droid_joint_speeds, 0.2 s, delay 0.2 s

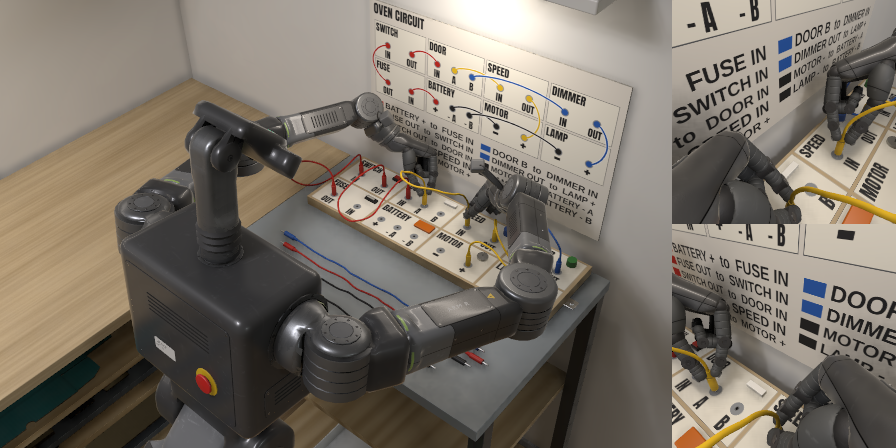R joints 87 24 -86 59 108 -42 14, 661 -32 70, -20 53 -82, 94 35 0, 0, tips 15 38 125, 16 55 126, 6 43 68, -10 41 61, -21 40 55. L joints 87 22 -83 41 124 -59 -14, 661 89 69, -33 -47 -82, -85 53 3, 0, tips 15 -37 124, 16 -55 125, 7 -44 67, -10 -41 60, -21 -41 53. Torso joints 225. Base. Camera -477 -747 1186, 54 53 -65, 67 -74 -5

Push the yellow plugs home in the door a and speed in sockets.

[-0.06, -0.03, 0.03, -0.07, 0.01, 0.01, -0.08, 1.00, 0.000, 0.000, 0.000, 0.000, 0.000, 0.000, 0.000, 0.000, 0.000, 0.000, 0.000, 0.000, 0.000, 0.000, 0.000, -0.04, -0.04, 0.03, -0.10, 0.00, -0.02, -0.08, 1.00, 0.000, 0.000, 0.000, 0.000, 0.000, 0.000, 0.000, 0.000, 0.000, 0.000, 0.000, 0.000, 0.000, 0.000, 0.000, -0.001, 0.000, 0.000, 0.00]
